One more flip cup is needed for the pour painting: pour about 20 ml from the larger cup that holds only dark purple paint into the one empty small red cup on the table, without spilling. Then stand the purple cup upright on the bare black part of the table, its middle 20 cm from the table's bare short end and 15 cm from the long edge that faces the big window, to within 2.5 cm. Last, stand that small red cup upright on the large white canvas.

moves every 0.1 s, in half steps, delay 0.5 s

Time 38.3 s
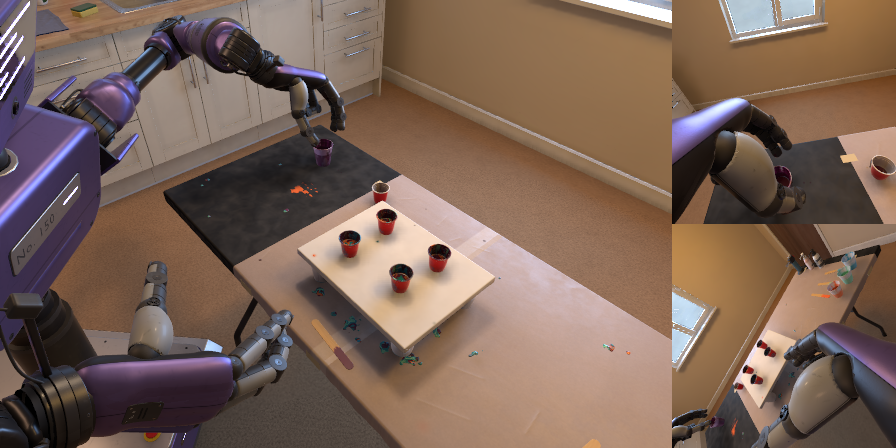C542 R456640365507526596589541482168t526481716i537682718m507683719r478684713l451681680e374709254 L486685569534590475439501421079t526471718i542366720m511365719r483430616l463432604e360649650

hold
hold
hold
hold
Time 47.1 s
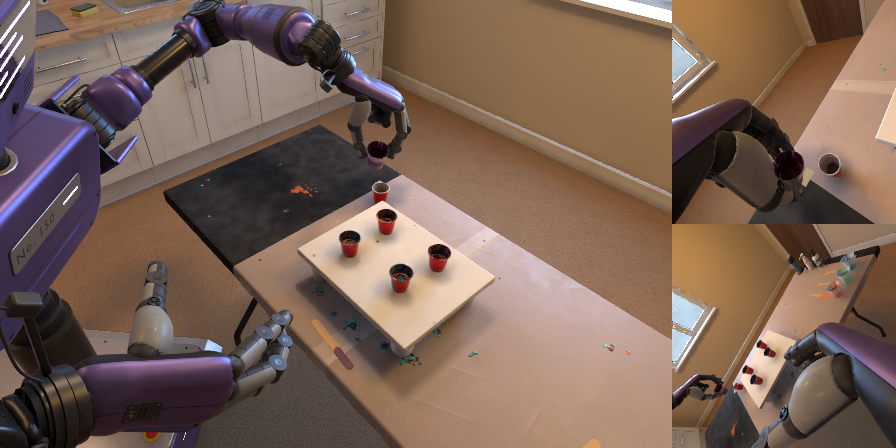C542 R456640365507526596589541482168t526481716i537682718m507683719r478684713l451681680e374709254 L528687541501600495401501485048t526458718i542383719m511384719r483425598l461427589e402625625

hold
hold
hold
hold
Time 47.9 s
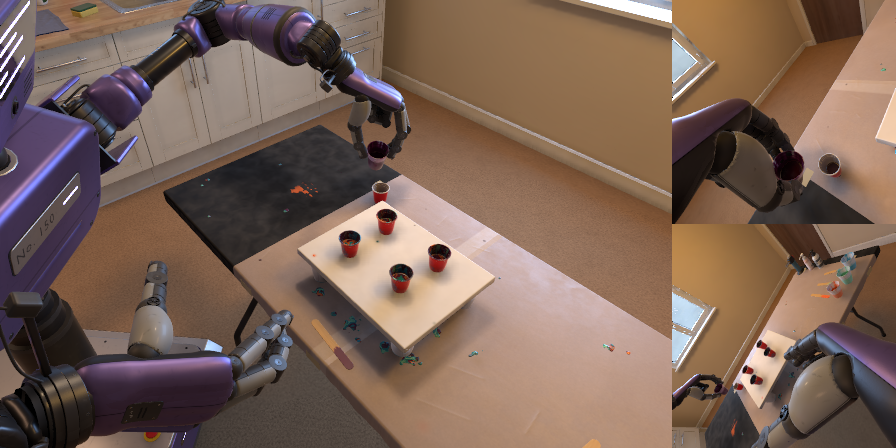C542 R456640365507526596589541482168t526481716i537682718m507683719r478684713l451681680e374709254 L528687541501600495401501485048t526458718i542383719m511384719r483425598l461427589e402625625

hold
hold
hold
hold
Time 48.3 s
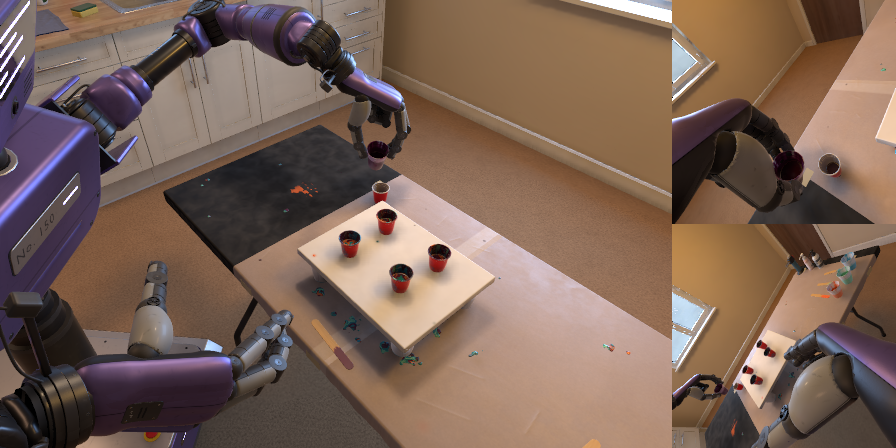C542 R456640365507526596589541482168t526481716i537682718m507683719r478684713l451681680e374709254 L528687541501600495401501485048t526458718i542383719m511384719r483425598l461427589e402625625

hold
hold
hold
hold
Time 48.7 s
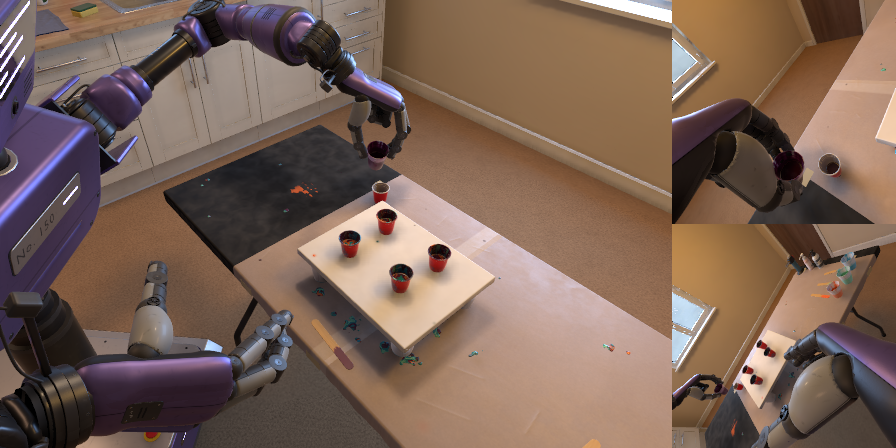C542 R456640365507526596589541482168t526481716i537682718m507683719r478684713l451681680e374709254 L528687541501600495401501485048t526458718i542383719m511384719r483425598l461427589e402625625

hold
hold
hold
hold
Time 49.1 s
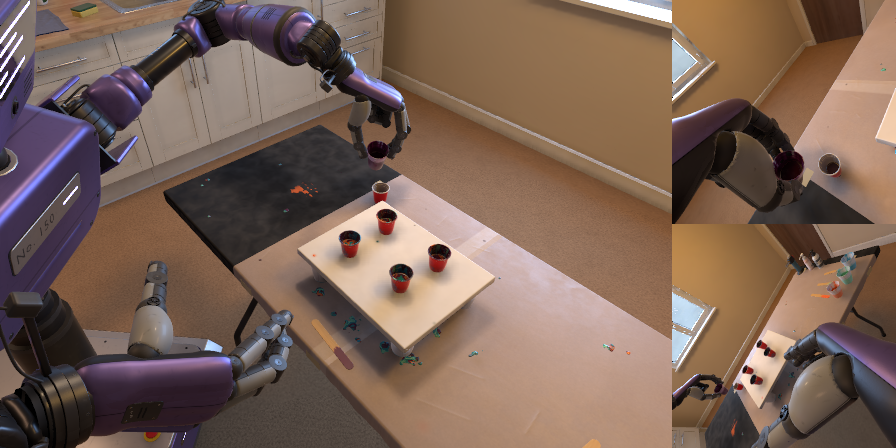C542 R456640365507526596589541482168t526481716i537682718m507683719r478684713l451681680e374709254 L528687541501600495401501485048t526458718i542383719m511384719r483425598l461427589e402625625

hold
hold
Lt501491498m499502500r499499499
hold
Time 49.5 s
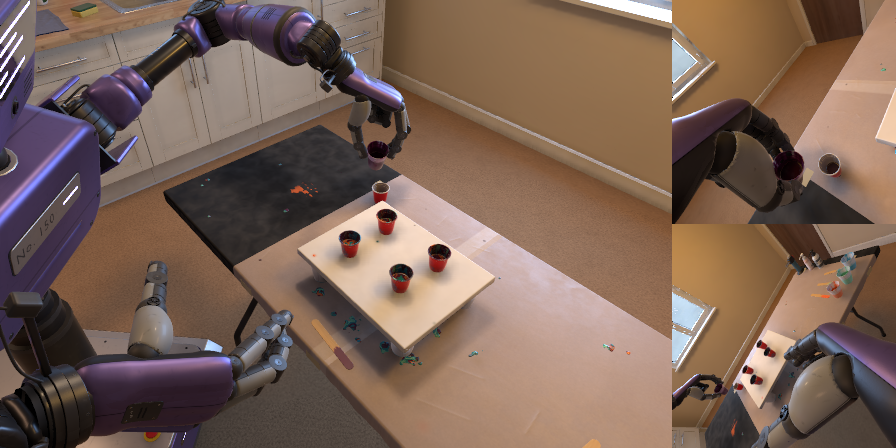C542 R456640365507526596589541482168t526481716i537682718m507683719r478684713l451681680e374709254 L528687541501600495401501485048t526458718i542383719m511384719r483425598l461427589e402625625

hold
hold
hold
hold
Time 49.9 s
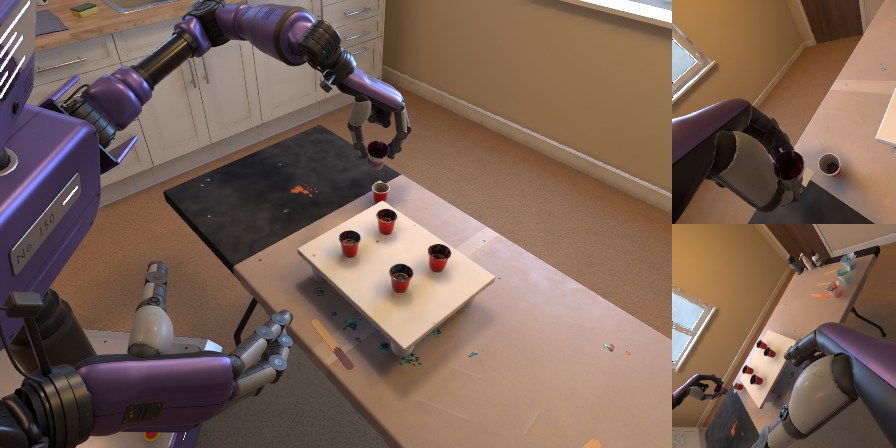C542 R456640365507526596589541482168t526481716i537682718m507683719r478684713l451681680e374709254 L528687541501600495401501485048t526458718i542383719m511384719r483425598l461427589e402625625

hold
hold
hold
hold
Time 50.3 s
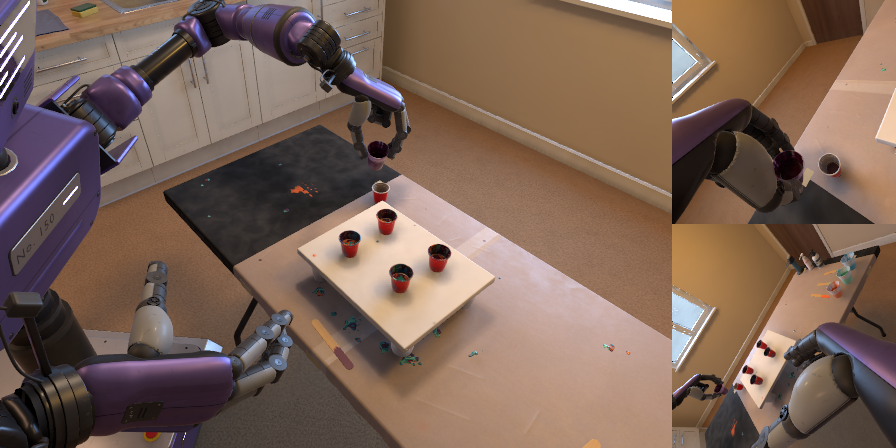C542 R456640365507526596589541482168t526481716i537682718m507683719r478684713l451681680e374709254 L528687541501600495401501485048t526457717i542382719m510384719r482425598l461427589e402625625

hold
hold
hold
hold
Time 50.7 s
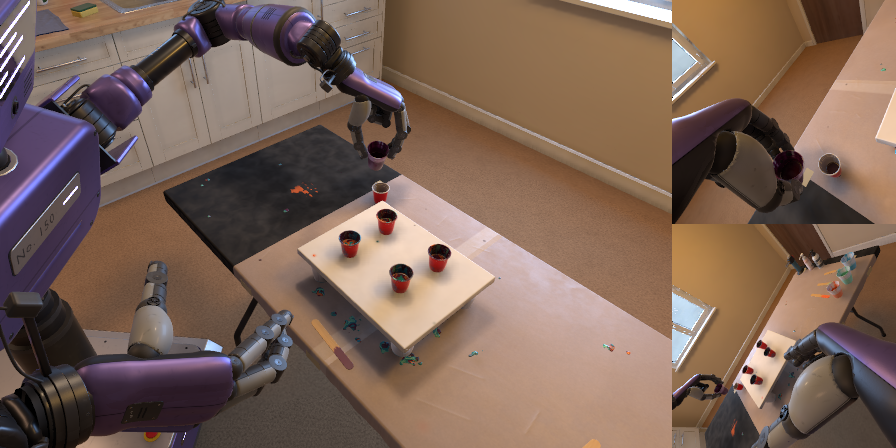C542 R456640365507526596589541482168t526481716i537682718m507683719r478684713l451681680e374709254 L528687541501600495401501485048t526457717i542382719m510384719r482425598l461427589e402625625

hold
hold
hold
hold
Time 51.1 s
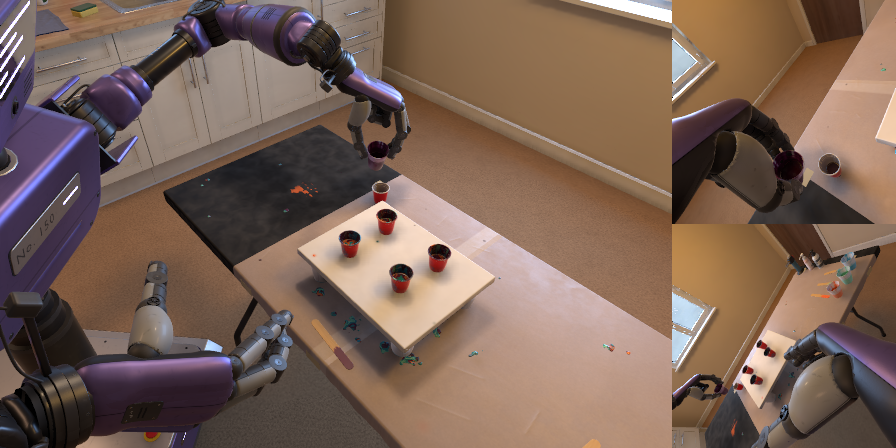C542 R456640365507526596589541482168t526481716i537682718m507683719r478684713l451681680e374709254 L528687541501600495401501485048t526457717i542382719m510384719r482425598l461427589e402625625

hold
hold
hold
Lt500492499i499506499
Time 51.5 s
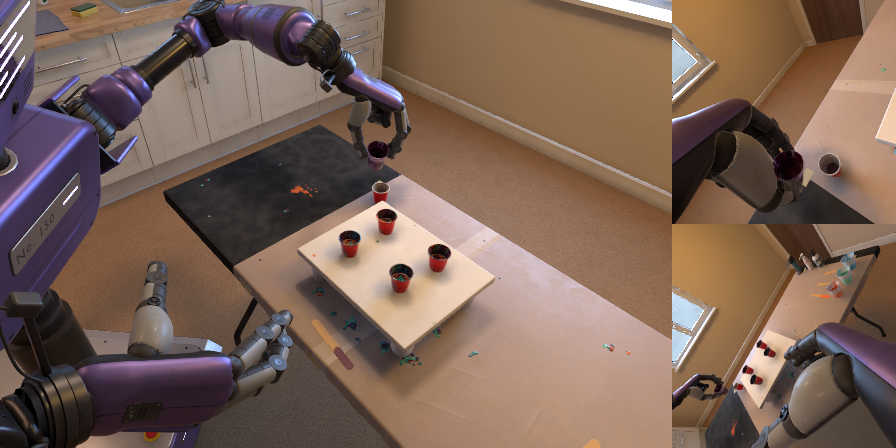C542 R456640365507526596589541482168t526481716i537682718m507683719r478684713l451681680e374709254 L528687541501600495401501485048t526457717i542382719m510384719r482425598l461427589e402625625

hold
hold
hold
hold
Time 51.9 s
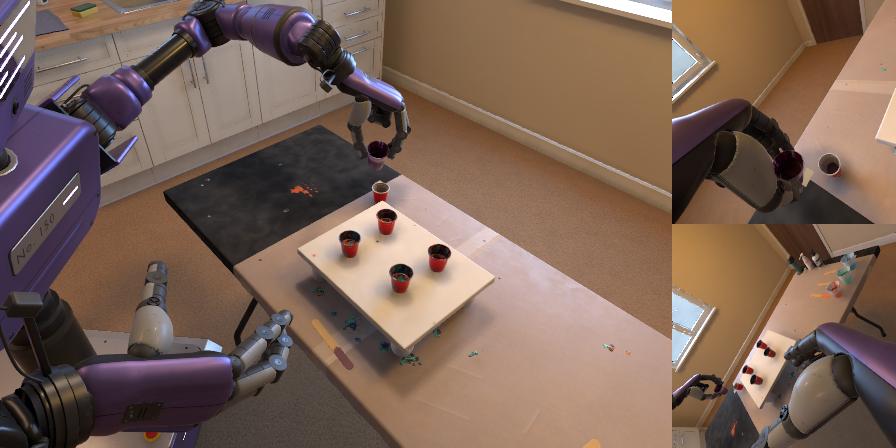C542 R456640365507526596589541482168t526481716i537682718m507683719r478684713l451681680e374709254 L528687541501600495401501485048t526457717i542382719m510384719r482425598l461427589e402625625

hold
hold
hold
hold
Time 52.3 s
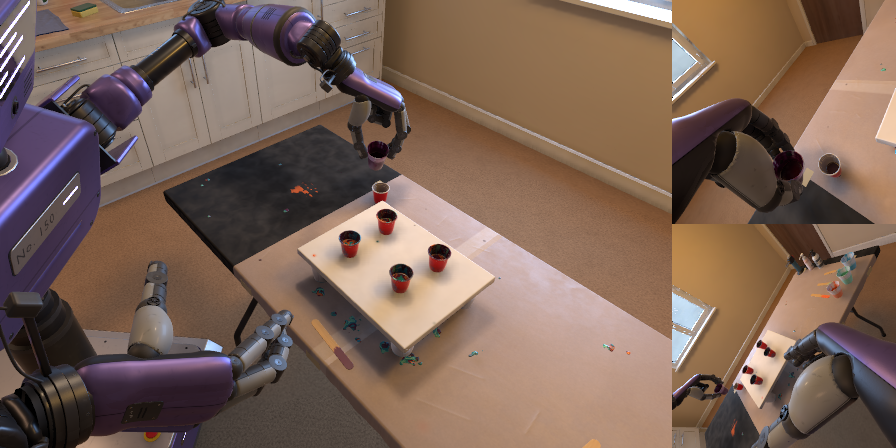C542 R456640365507526596589541482168t526481716i537682718m507683719r478684713l451681680e374709254 L528687541501600495401501485048t525457718i542382720m510384719r482425598l461427589e402625625

hold
hold
hold
hold
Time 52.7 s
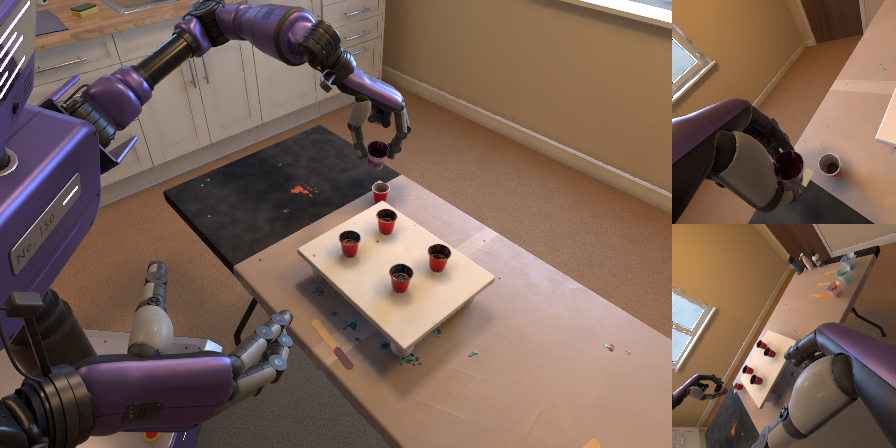C542 R456640365507526596589541482168t526481716i537682718m507683719r478684713l451681680e374709254 L528687541501600495401501485048t525457718i542382720m510384719r482425598l461427589e402625625

hold
hold
hold
hold
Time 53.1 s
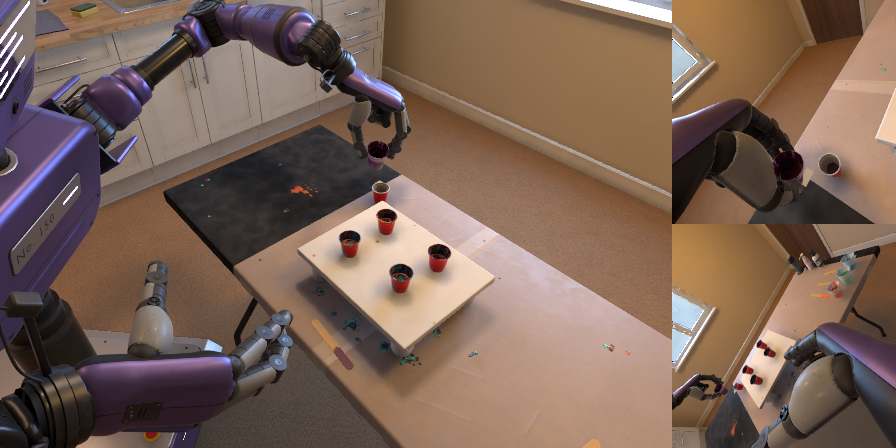C542 R456640365507526596589541482168t526481716i537682718m507683719r478684713l451681680e374709254 L528687541501600495401501485048t525457718i542382720m510384719r482425598l461427589e402625625

hold
L498504491506500501500
L500512482512500501500
L501522469520502503500e557476444
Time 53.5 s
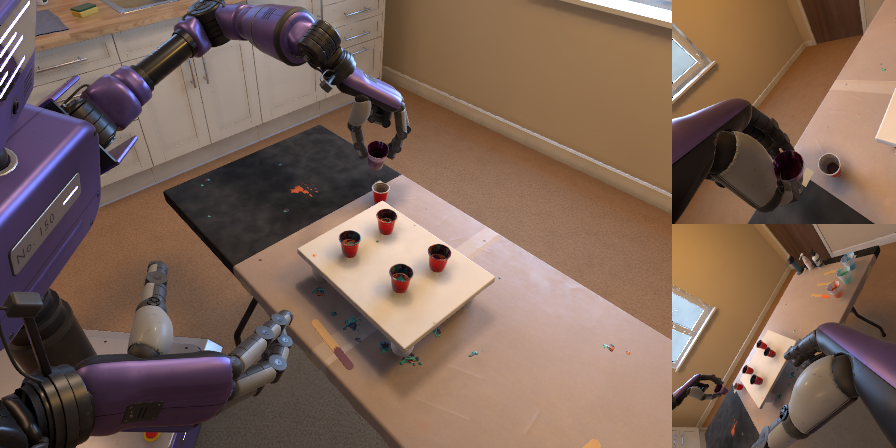C542 R456640365507526596589541482168t526481716i537682718m507683719r478684713l451681680e374709254 L528687541501600495401501485048t525457718i542382720m510384719r482425598l461427589e402625625

L501526461528502505500e570464425
L502524459532500504500
L502520459536500505500
L500516467536500505500
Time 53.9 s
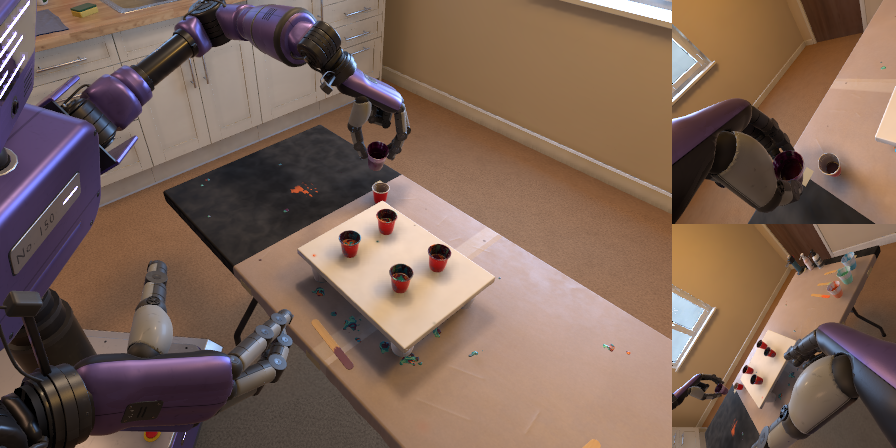C542 R456640365507526596589541482168t526481716i537682718m507683719r478684713l451681680e374709254 L528689539501600498401501485048t525457718i542382720m510384719r482425598l461427589e404623623

L500510473536502505500
L501504480536502505500
L500502482534502504500
L500502484534502504500
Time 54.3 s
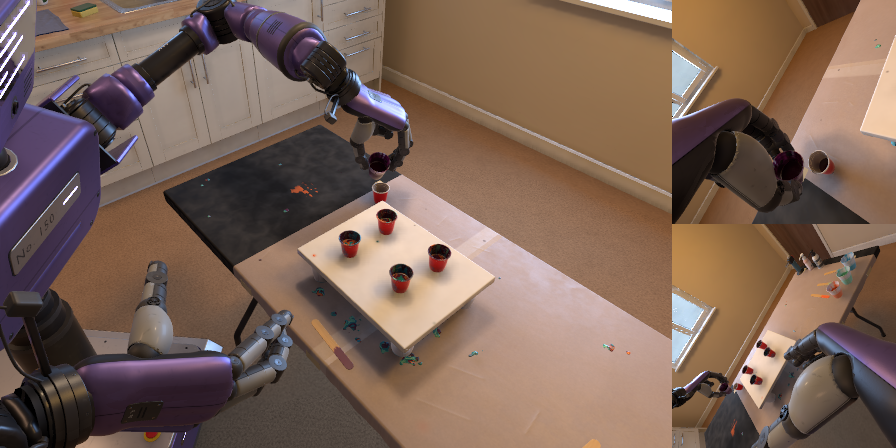C542 R455640365507526596589541482168t526481716i537682718m507683719r478684713l451681680e374709254 L529694533497598520401500486048t525457718i542382720m510384720r482425598l461427589e416615609

L499502487532500504500
L499500487528500503500
L499500489524502504500
L498498493518502502500
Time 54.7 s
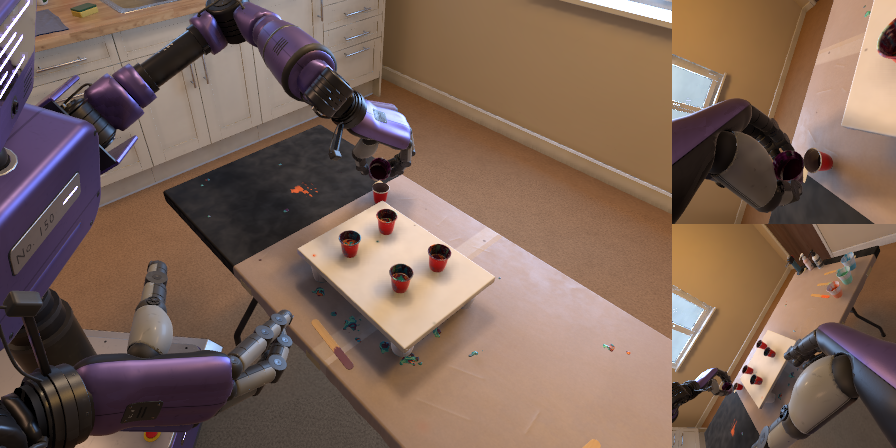C542 R456640365507527596589541482168t526481716i537682718m507683719r478684713l451681680e374709254 L529696530494590544401500486048t525457718i542382720m510384720r482425598l461427589e426609592

L497498495512502501500
hold
L498498500t502492499m501503499
hold
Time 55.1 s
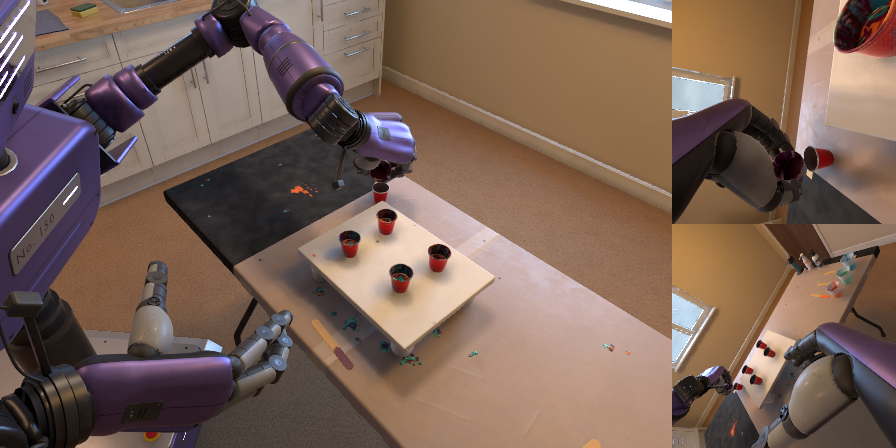C542 R456640365507526596589541482168t526481716i537682718m507683719r478684713l451681680e374709254 L529696528491578562401500486048t525457718i542382720m510384720r482425598l461427589e433606577

hold
hold
hold
hold
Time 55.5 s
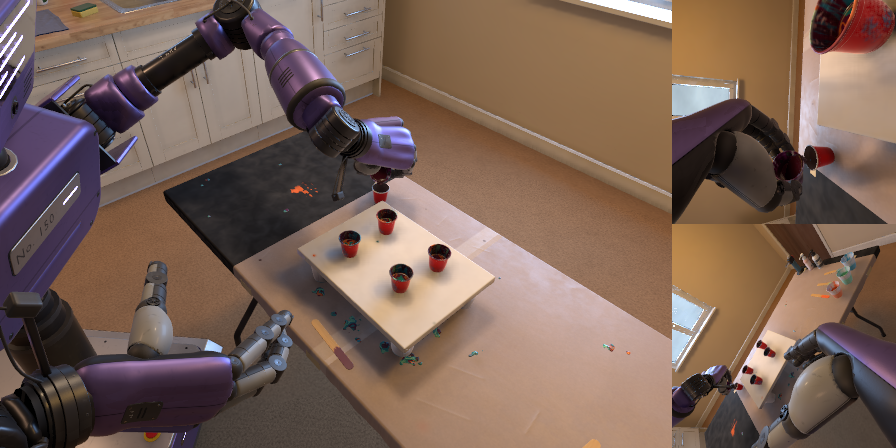C542 R456640365507526596589541482168t526481716i537682718m507683719r478684713l451681680e374709254 L529696528491574566401500486048t525457718i542382720m511384719r482425598l461427589e434605573

hold
L497498503492500498500
L496496507484500498500
L497494514474500496500
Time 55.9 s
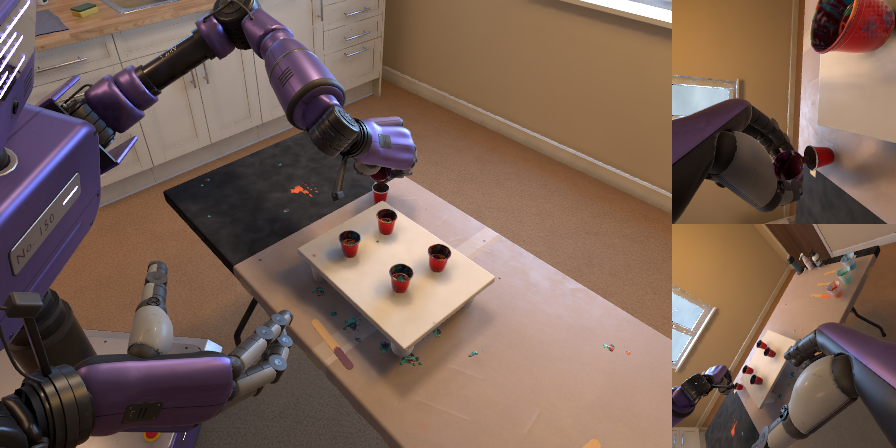C542 R456640365507526596589541482168t526481716i537682718m507683719r478684713l451681680e374709254 L529696528491575566401500487048t526457718i542382720m511384719r482425598l461427589e434605574

L497492514468498496500
L494492515466498496500e476524562
L494494515466500496500
L494492515468500494500
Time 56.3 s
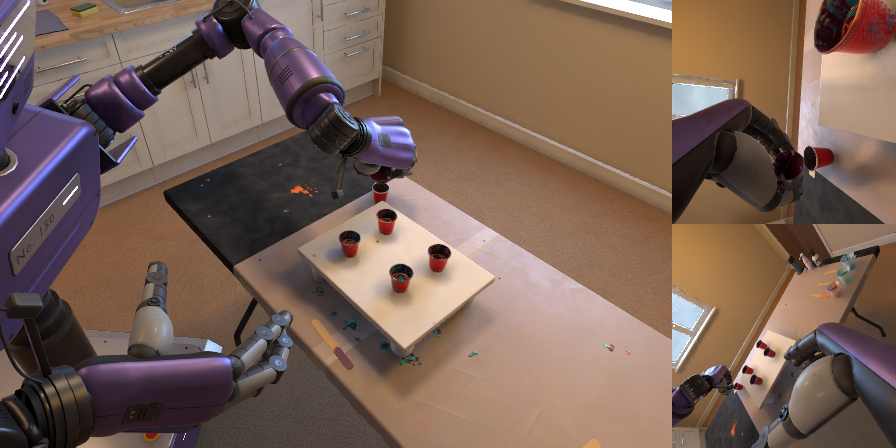C542 R456640365507526596589541482168t526481716i537682718m507683719r478684713l451681680e374709254 L529696528492578562401500487048t526457718i542382720m511384719r482425598l461427589e432606577

L496492517468498496500
L495494519468498496500
L496496524468498496500
L495496521472500495500
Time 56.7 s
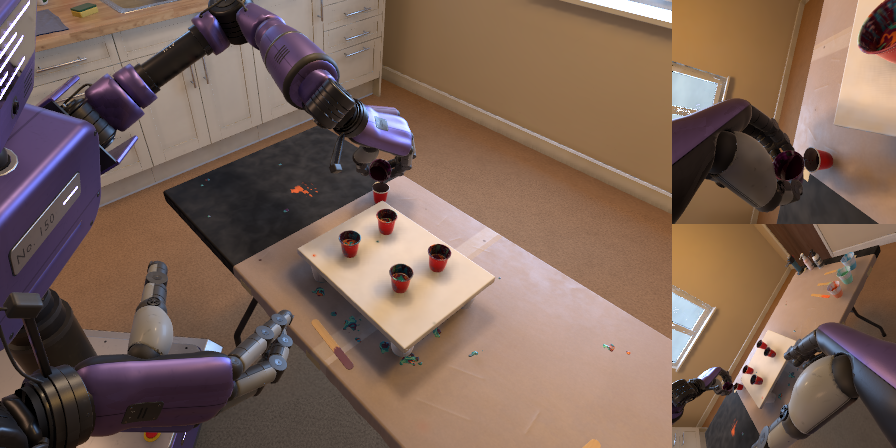C542 R456640365507526596589541482168t526481716i537682718m507683719r478684713l451681680e374709254 L529696530495590543401500487048t526457718i542382720m511384719r482425598l461427589e425609593

L494496515480500497500
L496496507490498500500
hold
L498498501
